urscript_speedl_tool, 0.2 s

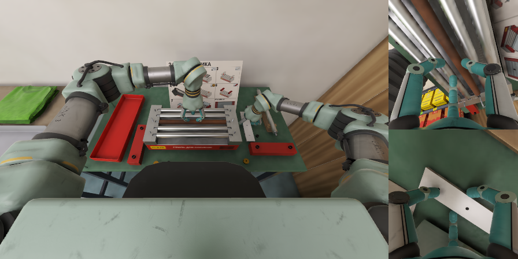R 321 649 477, 0 97 24, 1 24 -97, 57, tips 0 -37 138, 32 18 138, -31 18 138. L -7 499 390, 0 100 0, 1 0 100, 37, tips 0 27 147, 23 -13 146, -23 -13 147. Base. Head 0 57. Camera 659, 0 84 54, 100 0 0

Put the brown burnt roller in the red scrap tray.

speedl(in_tool([0.000, 0.000, 0.000, 0.00, 0.00, 0.00]), a=5) # right
rq_move(152) # right
set_thumb([0.000, 0.000, 0.000]) # right
set_index([0.000, 0.000, 0.000]) # right
set_middle([0.000, 0.000, 0.000]) # right
speedl(in_tool([0.008, -0.005, 0.003, 0.00, 0.00, 0.00]), a=5) # left
rq_move(188) # left
set_thumb([0.000, 0.000, 0.000]) # left
set_index([0.000, 0.000, 0.000]) # left
set_middle([0.000, 0.000, 0.000]) # left
set_base([0.000, 0.000, 0.00])
set_head([0.00, 0.00])
